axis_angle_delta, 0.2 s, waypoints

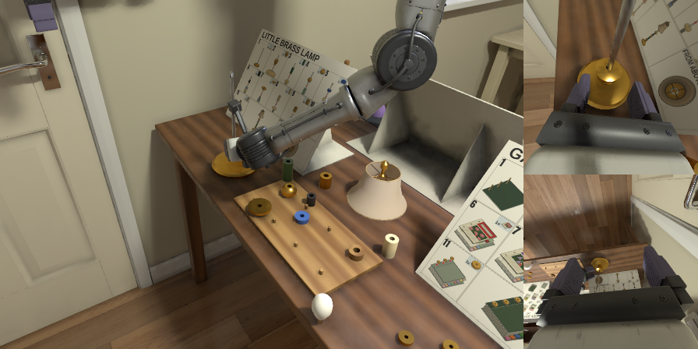R 634 -225 408, 0 0 -100, 0 -100 0, 94. L 292 -30 90, -21 -84 -50, -97 24 0, 60. Base. Camera 688 705 615, -43 -68 -59, -85 53 0

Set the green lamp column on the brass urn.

right position: 0.0 0.0 0.0
left position: -2.4 3.2 1.0; rotation: 0.45 -0.10 0.89 7.8
